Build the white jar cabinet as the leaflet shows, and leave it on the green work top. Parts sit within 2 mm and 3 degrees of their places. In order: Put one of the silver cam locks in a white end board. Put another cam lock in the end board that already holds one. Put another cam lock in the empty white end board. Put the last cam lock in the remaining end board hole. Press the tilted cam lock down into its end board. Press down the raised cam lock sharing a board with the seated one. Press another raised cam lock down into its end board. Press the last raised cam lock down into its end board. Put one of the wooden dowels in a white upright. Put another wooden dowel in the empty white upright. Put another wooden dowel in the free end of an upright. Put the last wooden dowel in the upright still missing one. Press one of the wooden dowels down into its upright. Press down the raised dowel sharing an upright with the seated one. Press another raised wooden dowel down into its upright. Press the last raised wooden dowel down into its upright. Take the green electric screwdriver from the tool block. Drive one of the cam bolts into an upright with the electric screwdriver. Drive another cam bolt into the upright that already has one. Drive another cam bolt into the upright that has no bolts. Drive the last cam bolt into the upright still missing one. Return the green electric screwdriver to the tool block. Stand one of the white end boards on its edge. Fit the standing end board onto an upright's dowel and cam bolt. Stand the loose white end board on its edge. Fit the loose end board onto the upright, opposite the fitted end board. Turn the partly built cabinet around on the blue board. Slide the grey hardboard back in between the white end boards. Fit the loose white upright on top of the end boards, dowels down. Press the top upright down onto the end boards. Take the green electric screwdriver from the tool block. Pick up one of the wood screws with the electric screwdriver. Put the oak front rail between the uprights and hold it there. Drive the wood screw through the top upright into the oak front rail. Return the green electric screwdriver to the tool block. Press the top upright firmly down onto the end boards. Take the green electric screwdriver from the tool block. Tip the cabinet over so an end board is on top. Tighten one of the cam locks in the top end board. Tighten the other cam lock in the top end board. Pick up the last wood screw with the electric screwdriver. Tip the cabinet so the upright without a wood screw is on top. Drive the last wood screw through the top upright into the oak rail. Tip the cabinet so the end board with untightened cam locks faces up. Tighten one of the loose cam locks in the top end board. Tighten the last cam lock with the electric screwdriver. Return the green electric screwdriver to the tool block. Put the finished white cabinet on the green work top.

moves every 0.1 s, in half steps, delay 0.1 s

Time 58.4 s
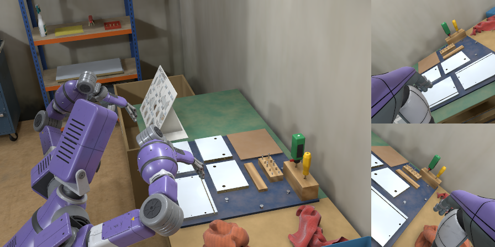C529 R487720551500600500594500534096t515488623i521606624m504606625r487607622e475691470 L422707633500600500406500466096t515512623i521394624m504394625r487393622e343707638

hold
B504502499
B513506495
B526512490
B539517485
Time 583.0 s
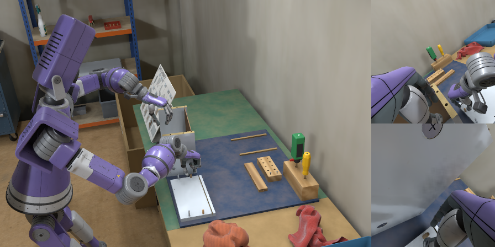C529 R491772630500600498577501564013t515528624i515567626m506544574r490540566e440728547 L463718647515598485401515504021t515471624i521435625m504435625r488434621e388692715

R498526499
R500520500
R500510500
hold
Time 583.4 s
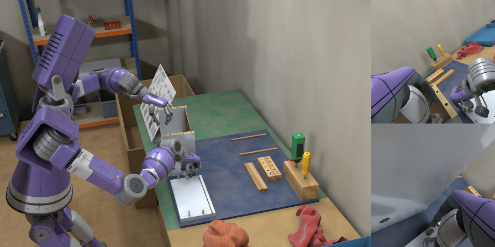C529 R490777630500600498577501564013t515528624i515567626m506544574r490540566e439729547 L463718647515598485401515504021t515471624i521435625m504435625r488434621e388692715

hold
Rt500503500i501496500
Rt500505500i501494500
Ri501494500
Rt500505500i500494500
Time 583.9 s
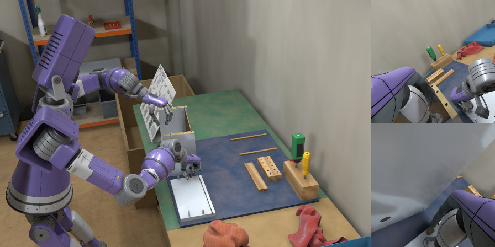C529 R490777630500600498577501564009t515530624i516564626m506544574r490540566e439730547 L463718647515598485401515504021t515471624i521435625m504435625r488434621e388692715

Rt500504500i500494500
Rt500504500i501494500
Rt500505500i501493499
Rt500505500i501494499
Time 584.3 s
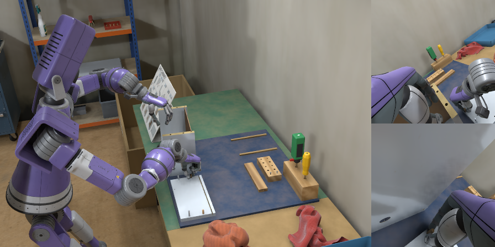C529 R490777630500600499577501564001t515535624i516558626m506544574r490540566e439729547 L463718647515598485401515504021t515471624i521435625m504435625r488434621e388692715

Rt500501500i500497499
Rt500506498i501491497m500500499r500500499
Rt501513495i503484494m500500497r500500497
Rt502518493i504480492
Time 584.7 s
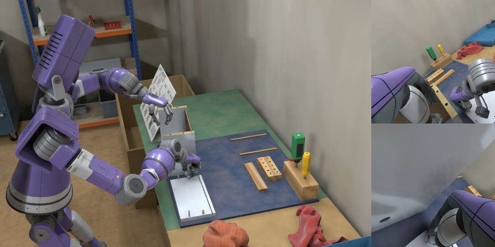C529 R491777630500600499577501564000t515537625i516555626m506544574r490540566e439729547 L463718647515598485401515504021t515471624i521435625m504435625r488434621e388692715

Rm500500497r500500497
Rm500500497r500500497
Rm500500497
Rm500500497r500500497
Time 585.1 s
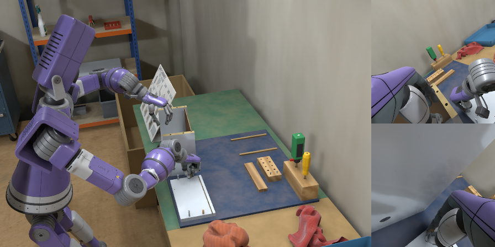C529 R490777630500600499577501564000t515537624i516554626m506544570r490540562e439730547 L463718647515598485401515504021t515471624i521435625m504435625r488434621e388692715

R501492498504500501500e506494489
R501482496509500502500m500500497r500501497
R502474494512500502500
R502472494512500502500
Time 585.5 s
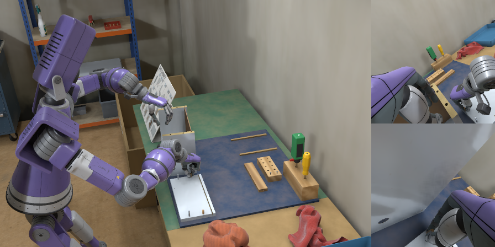C529 R491775630500600503577499564000t515537624i516554626m506544566r490541558e440729545 L463718647515598485401515504021t515471624i521435625m504435625r488434621e388692715

R502474494509500502500t502518493m500500497r500501498
R501476496509500502500
R500486497
hold
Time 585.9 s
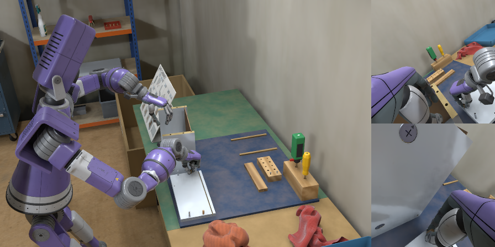C529 R491770629499600509577495564000t515537624i516554626m506544563r490542556e440728541 L463718647515598485401515504021t515471624i521435625m504435625r488434621e388692715

R500498500
hold
R500496500502500501500
R501484496509500502500
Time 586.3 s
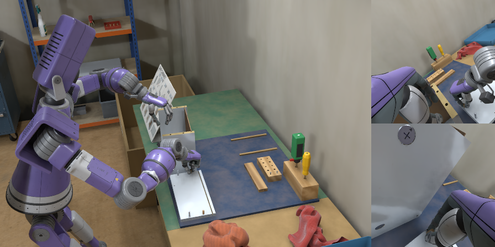C529 R491770629498600509577495564000t515537624i516554626m506544563r490542556e440728541 L463718647515598485401515504021t515471624i521435625m504435625r488434621e388692715

R505468491516500503500
R506456487520500504500
R506454484522502505500
R504454483522502505500
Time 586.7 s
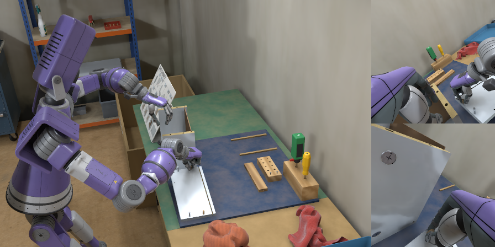C529 R492763627496598521577489563000t515537624i516554626m506544563r490542556e439728537 L463718647515598485401515505021t515471624i521435625m504435625r488434621e388692715

R507454482522502505500
R508454481523502503500
R508456481523502503500
R508456478523502503500
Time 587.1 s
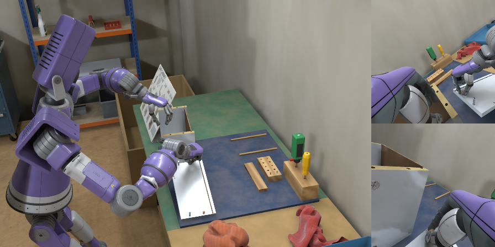C529 R493753624494593537579482559000t515537624i516554626m506544563r490542556e438728530 L463718647515598485401515504021t515471624i521435625m504435625r488434621e388692715

R508458475523502503500
R508458475525502505500
R509460474525502505500
R509462474525504505500
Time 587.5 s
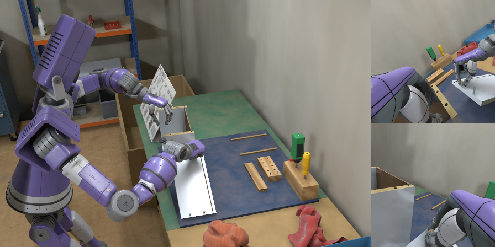C529 R494744619492585552580474554000t515537624i516554626m506544563r490542556e436727523 L463718647515598485401515504021t515471624i521435625m504435625r488434621e388692715

R510462472523504503500
R509466474522504502500
R506474477519502502500
R504486485512502502500
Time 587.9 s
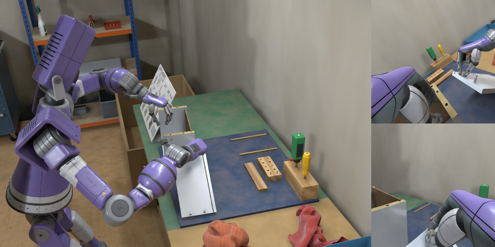C529 R496736614492575566582468547000t515537624i516554626m506544563r490542556e433727517 L463718647515598485401515504021t515471624i521435625m504435625r488434621e388692715

hold
R500500500
hold
hold
R511498499502510501500 Lt500506500i500494500m500495500r500495500
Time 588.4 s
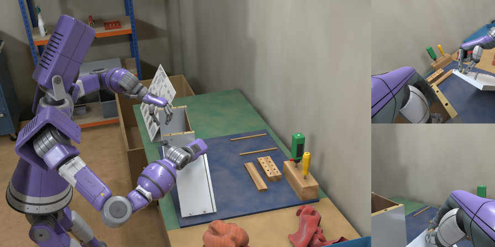C529 R497735613492573568583467545000t515537624i516554626m506544563r490542556e432727516 L463718647515598485401515504021t515471624i521435625m504435625r488434621e388692715

R525496498502520501500 Lt500511500i500489500m500489500r500489500
R537496496503528500500
R541494495503532500500 L501500498
R540496492503534500500 L504500485491498498500
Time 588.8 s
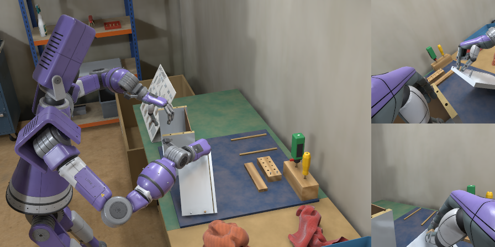C529 R503735613502572570589466532000t515537624i516554626m506544563r490542556e431729518 L463718647515598485401515504041t515481624i521425625m504425625r487424621e388692715

R540494489503534500500 L507502469481494498500
R540496486504534498500 L510502454473490496500
R538496485504534498500 L515502445468490495500
R537496481503536497500 L517504439465488495500
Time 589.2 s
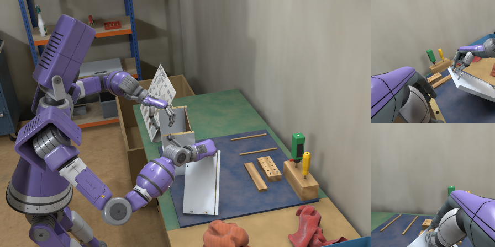C529 R512734610519570569594466509000t514537624i516554626m506544563r490542556e429734524 L465718640518594472402518497043t515482624i521424625m504424625r487423621e390695714

R534494481501534498500t504518493i503483493m500501500r500501500e489520538 L516504440465488495500
R533494478501534498500e491518539 L512504438464488496500
R532494477503534497500e490518541 L512504438464488496500
R529496474503536497500e487518544 L514506439464488494500
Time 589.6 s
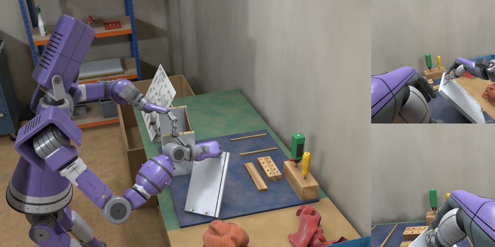C529 R520733606536569563593465485000t515538624i517555626m506545563r490543556e427738532 L468718626524584451403518484043t515482624i521424625m504424625r487423621e394703709

R527494473503536497500 L515506437464488494500
R524494471503534497500 L514506439465488495500
R520496470503532497500e496508527 L514514439467490496500
R508490465506530492500e492508506 L513542446471492494500
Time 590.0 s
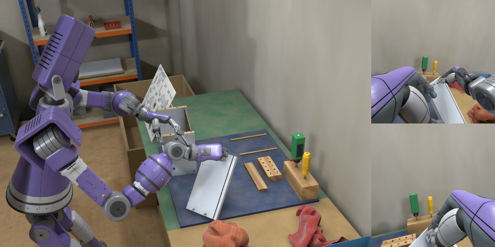C529 R526732599552567554585464462000t514538624i517555626m506545563r490543556e425742541 L472719612531568434405516471043t515482624i521424625m504424625r487423621e398715700

R491482461510524488500e478514495 L512572458478492495500e473568460
R471476460515516481500e457526486 L507584472480492496500e460564467
R455472457518508476500 L508582484477492497500
R448476457519504474500t505518493i503482493 L512566492473490496500
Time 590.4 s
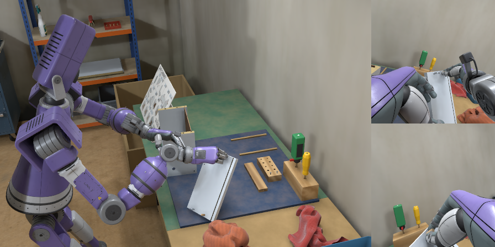C529 R524728591566556550575460447000t515538624i517555626m506545563r490543556e420745541 L475733604537555425408513464043t515482624i521424625m504424625r487423621e394729692

R445478457519504474500 L515550494468490495500
R445484460519504474500 L517542496465488495500
R445488460519504474500 L517540498465488495500
R443494459519504474500i500480492e409522500 L515540497465488495500
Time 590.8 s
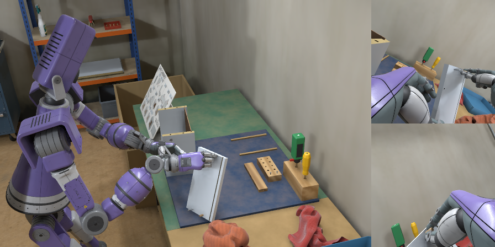C529 R512723582576535555565455439000t517538624i520555627m506545563r490543556e405751537 L478742602545535417411506455043t515482624i521424625m504424625r487423621e383741684

R443496459519504474500e415516500 L517538496465488495500
R450500464518504476500e422512506 L518540494464488496500
R460502473514502480500t505517494i504482493e436508515 L517540496465488495500
R477498487507502488500e464504515 L513530497473488496500
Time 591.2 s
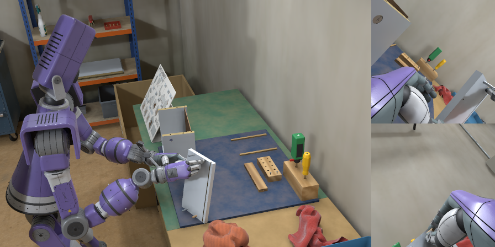C529 R501722574582514556555452432000t516538624i516555626m506545563r490543556e387755537 L482750601552512415415497448043t515482624i521424625m504424625r487423621e374751669

Re488502508 L510524498480492499500
Rt500514494i498484492 L507514498487496500500
R503502500t500512495i496486493 L503504500496498499500
hold
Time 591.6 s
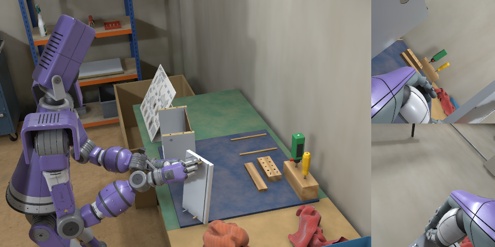C529 R500721573582510556553452430000t514543623i519550625m506545563r490543556e382756538 L484754601556500417417491444043t515482624i521424625m504424625r487423621e369755656

hold
hold
hold
Ri498489495
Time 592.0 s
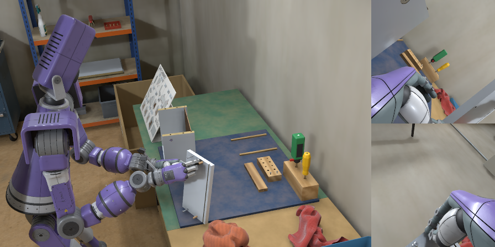C529 R500721573582510556553452430000t512544622i522547624m506545563r490543556e382756539 L484754601556500417418491444043t515482624i521424625m504424625r487423621e368755655

hold
Rt505510496 L498496493502496504500
Rt506508497i501489495 L494490482503492513500t500499500i500501500
Rt507510497i502488495 L494486469503490515500t500498500r500503500
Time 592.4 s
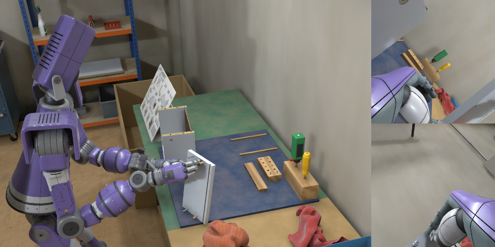C529 R500721573582510556553452430000t509544622i518547624m506545563r490543556e382756538 L484753600558502418419490442043t515482624i521424625m504424625r487423621e368755655

Rt507511496i501487494 L502488460504490514500t501490499i500505500m500502500e513502469
Rt506508498i498492496 L517494452504492511500t500498500i500502500r500502500e526500456
L535502446t501492499i500505499m500503500r500501500
Rt506506498i499493496 L544508443t500503500i500499500
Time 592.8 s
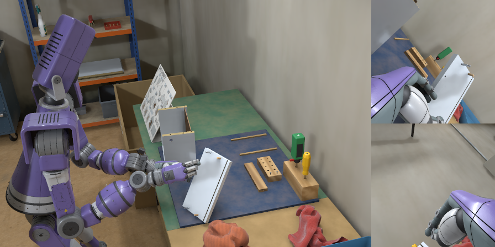C529 R500721573582510556553452430000t510547621i520543623m506545563r490543556e382756539 L486752592562509422424484437035t515477624i521427625m504425625r488426621e371755648

Rt507508497i500491496 L546508442t500502500i500500501m499500500e549490453
L538506451t499502500i500499500r500503500e549488473
Ri500492496 L531504463t500493499i500504499m500501500e541488485
Ri499492496 L518502478t500499500i500502499m500503500r500502500e526492493
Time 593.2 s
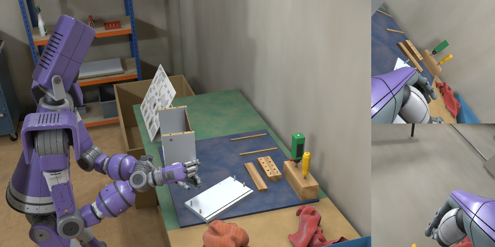C529 R500721573582510556553452430000t510548621i521542623m506545563r490543556e382756539 L494753580562509422424484437035t515478624i521428625m504426625r488427621e380754638

Rt505501501i499500500m500501498r500501498 Lt500495500i500504500m500502500e511496499
Rt506497502i500504502m500500499r500500499 L501500498t501488497i500508499m500504499
Ri500504502m500499502r500499502 Lt500502500i500499500m500500501
Rt505496502i500505502m500498506r500498505 Lt500500501i500502500m500504500r500504500
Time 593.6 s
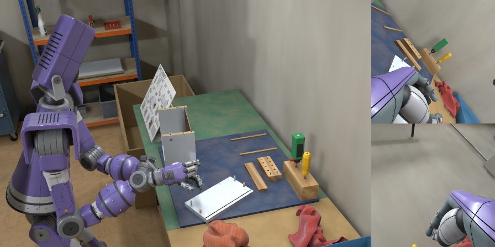C529 R500721573582510556553452430000t508547621i519544623m506545562r490543555e382755539 L496753578562509422424484437021t516468623i521435624m504430625r488428621e383752637

Rm500499507r500498506 Lt499503502i500502501m500504500
Rm500500506r500499505 Li500502501m500505500r500504500
Rm500500504r500499504 Lt500497500i500504500m500505500r500504500
Rt504496501i500505501m500500503 Lt500496500i500505500m500504500r500504500
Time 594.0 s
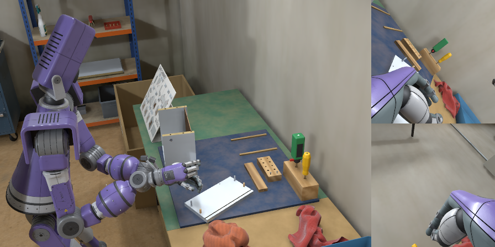C529 R500721573582510556553452430000t508546622i519545624m506544570r490541562e382755539 L496753578562510422424484437021t515471624i521435625m504434625r488433621e383752637

Ri501505502r500500502 Lm500505500r500504500
Rr500500501 Lt500497500i500505500m500505500r500504500
Rt504498501i501504502 Lt500496500i500505500m500505500r500504500
Ri501503501m500500499r500500499 Lt500496500i500505500m500505500r500504500
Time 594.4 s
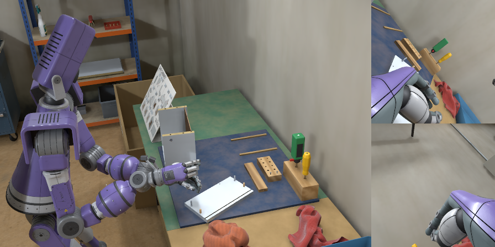C529 R500721573582510556553452430000t509545621i520545624m506544572r490541564e382755539 L496753578562510422424484437013t515467624i521440625m504439625r488437621e383752637

Rt503498501m500500498r500500498 Lt500496500i500505500m500505500r500504500
Lt500496500i500506500m500505500r500504500
Rm500500498r500500498 Lt500496500i500505500m500505500r500504500
Lt500496500m500505500r500504500
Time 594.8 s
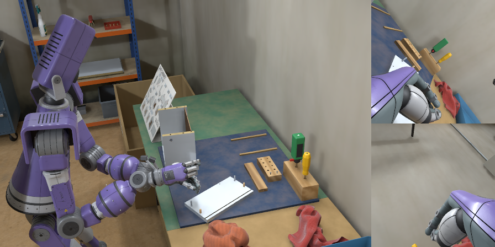C529 R500721573582510556553452430000t509546621i520545624m506544570r490541562e382755539 L496753578562510422424484437001t515462624i521447626m504446625r488443621e383752637

Rr500501499 Lt500496500r500504500
Rm500500499 Lt500499499i500502499m500501499r500505500
Lt501485494i499510496m501504498
Rt502497500i501504501 Lt504468483i498520490m501509495
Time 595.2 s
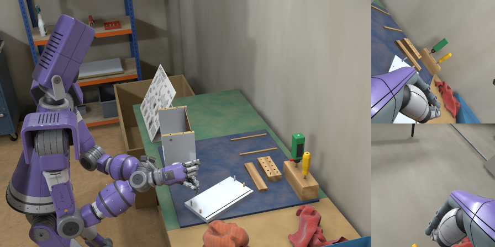C529 R500721573582510556553452430000t509546621i520545624m506544569r490541561e382755539 L496753578562510422424484437000t515460624i521449626m504450625r488448621e383752637

Lt505465481i498522489m501510495
Lt504474488i498517492m500507497
Ri501504502 Lt503485493i499512495m500504498 B502497500
Lt501494497i499507497m500502499 B509491500
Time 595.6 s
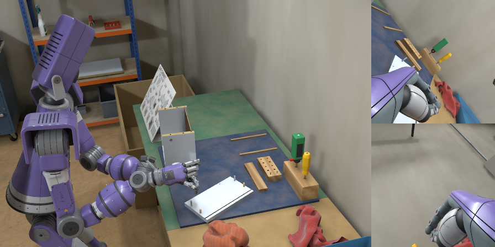C529 R500721573582510556553452430000t509544620i521547624m506544568r490542561e382755539 L496753578562510422424484437000t514454622i522449626m504451625r488449621e383752637

Rt502499501 Lt500503500i499501499m500499500 B517482501
Rt501494502i499504501m500500506r500499505 Li499501500 B524475501
B527471501
Rt501496502i499503501 B526472500
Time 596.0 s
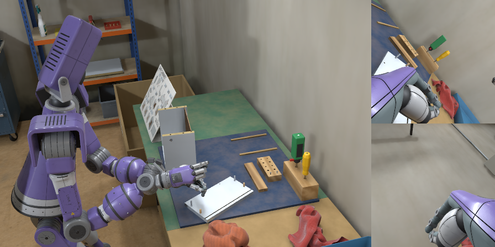C529 R507721568582510556553452430000t511542621i522550625m506544569r490541562e390755534 L503753574562509422424484437000t514457623i522448626m504450625r488449621e391752632

Rt501498501i498501500 B522476500
Rt502500501i499499500 B515484500
Rt502502501i498499500
Ri499499500
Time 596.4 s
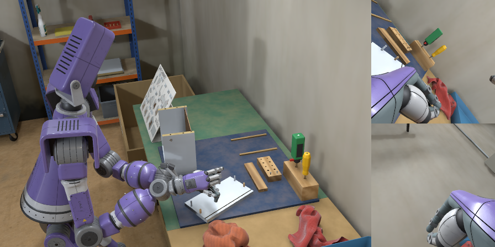C529 R519722560582510556553452430000t512538623i519552626m506544574r490541566e401755526 L515754565562510422424484437000t514458623i522449626m504450625r488449621e402752624

Rt501503500
Rt501503500i499499500 Li499502499m500501500
Rt502506498i500492497m500500499r500500499
Rt503512495i502485494m500500497r500500497
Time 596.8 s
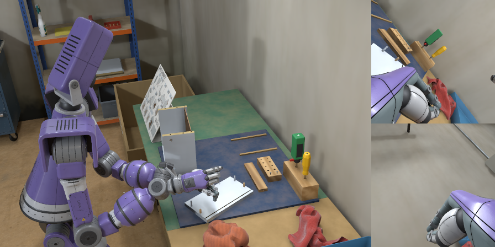C529 R518721560582510556553452430000t513540624i518552626m506544574r490541566e401755526 L514753566562510422424484437000t514458623i522449626m504451625r488449621e402752624

Rt502512495i502488495
Rt501504499i498501500m500500497r500500497
Ri496503501m500500497r500501497
Rt502502500i497500500r500501498
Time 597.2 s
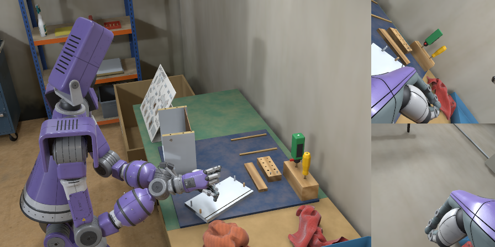C529 R518721560582510556553452430000t512542623i520549625m506544571r490541562e401755526 L514753566562510422424484437000t514458623i521449626m504451625r488449621e402752624

hold
R503500505496498502500t503501499i501498499 L494500511499500502500t500501500i501500500m500498500r500498501
R508504515488492505500t503495500i500505501m500500502r500499502e529490449 L484498528496500505500t500510501i501490501m500488501r499488501e494504545
R516508524481488510500t502488500i499514501m500500505r500499504e549480421 L469496550491498508500t500521501i500479501m499479501r500481501e485504571
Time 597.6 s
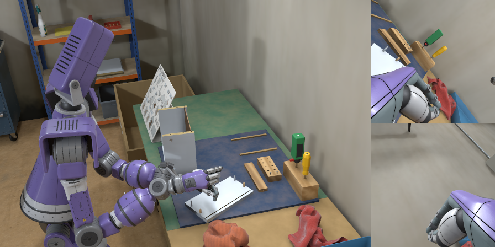C529 R519721561582512556554451432000t511541623i519549625m506544569r490542561e402755525 L514753567562510422424483437000t514459623i522448626m504450625r488448622e402753625

R521510531474484512500t502487501i498520502r500499505 L459494568488498511500t500523501i500478501m500478501r500478500e472504581
R523510535470482514500i498514500 L452496577487498513500i499483499m501483500e460502583
R522512536469480516500t501496500i498507499 L451498581486498514500t501508501r500491499e452500577
R522512536469480516500t501499500i498501499 L451500584484498513500
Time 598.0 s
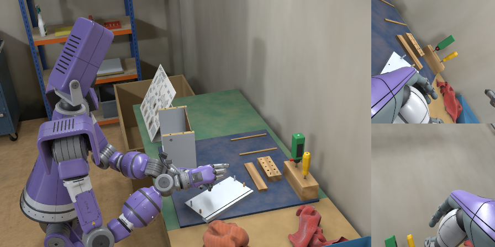C529 R523724568573530562566445449012t513528624i517566626m506544574r490540566e414750509 L505752582563508423427471438041t514482624i522426626m504426626r487425622e396753641

R525512536469480516500 L451504584483498514500t501500500m500499500
R523512538469480516500 L451512584482498516500
R523512538469480516500 L452518580480496517500e449476574
R523512538470480517500i499500500 L459518568483496514500
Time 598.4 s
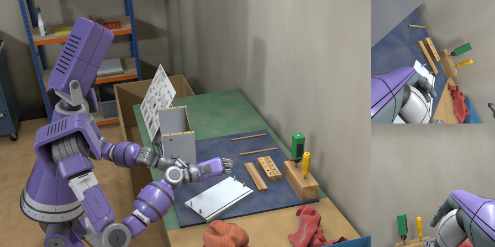C529 R527728576559552562578444472012t514528624i516566626m507544574r490540566e431739499 L494754599564506423433455441043t515482624i521424626m504424625r487423621e385751656

R525510536470482517500 L468514551487498513500
R525510539469480516500 L479510535491500508500
R525512539469480516500
R525512539469480516500t501501500
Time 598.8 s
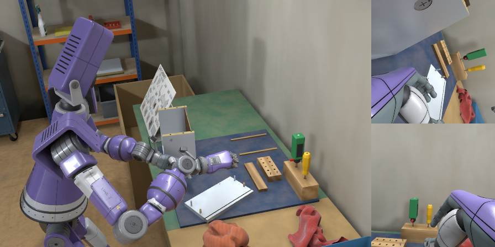C529 R532731584544571555586450495012t514528624i515566626m507544574r490540566e445727497 L488756609564504423437445445043t515482624i521423626m504424625r487423621e377747667

R524512540470480514500
R524512540470480514500
R524512540472482515500
R525512542470482517500
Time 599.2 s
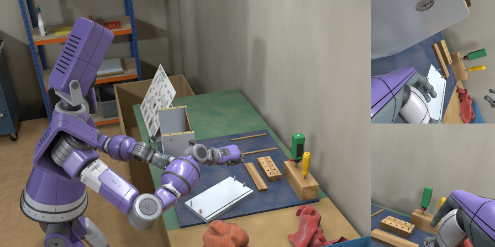C529 R536735592529585543590461517011t515528624i515566626m507544574r490540566e458717503 L489756609564504423437446445043t515482624i521423626m504424625r487423621e377747667

R524512543469480516500
R524516543469480516500
R524524543469480516500
R522538542471482513500
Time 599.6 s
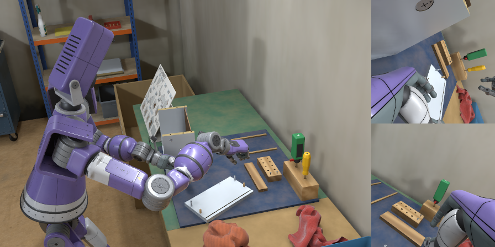C529 R541738600513596525590478537011t515528624i515566626m507544574r490540566e468708515 L489756609564504423437446445043t515482624i521423626m504424625r487423621e377747667

R519556537475486508500
R517570530481488505500
R512580523487492503500
R510582516492494501500
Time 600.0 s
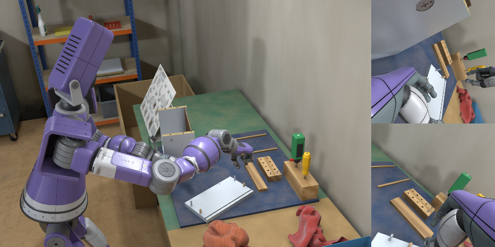C529 R544749606506599511587490548011t515528624i515566626m507544574r490540566e472705531 L489756609564504423437446445043t515482624i521423626m504424625r487423621e377747667

R507584514493496499500e493516543
R505576512494496498500e494510542
R507570511494496498500e493510543
R505546507
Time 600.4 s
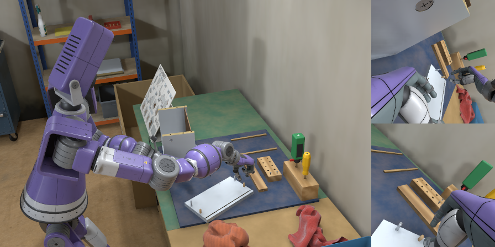C529 R546768609505600505585493553011t515528624i515566626m507544574r490540566e470708541 L489756609564504423437446445043t515482624i521423626m504424625r487423621e377747667

R500522503
hold
R500500500
hold
hold
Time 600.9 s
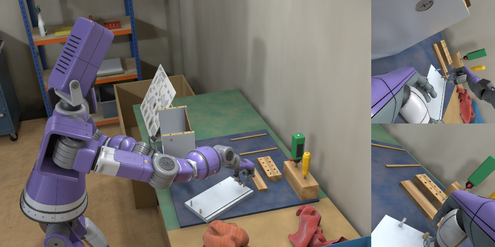C529 R547772610506600505584493553011t515528624i515566626m507544574r490540566e470710545 L489756609564504423437446445043t515482624i521423626m504424625r487423621e377747667

R500512500
R500524500
R502526501
R502518501
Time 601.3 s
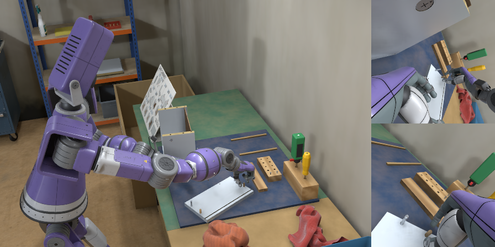C529 R547775610505600505585493553011t515528624i515566626m507544574r490540566e469711547 L489756609564504423437446445043t515482624i521423626m504424625r487423621e377747667

R502510501
hold
hold
Rt500501500i500497500
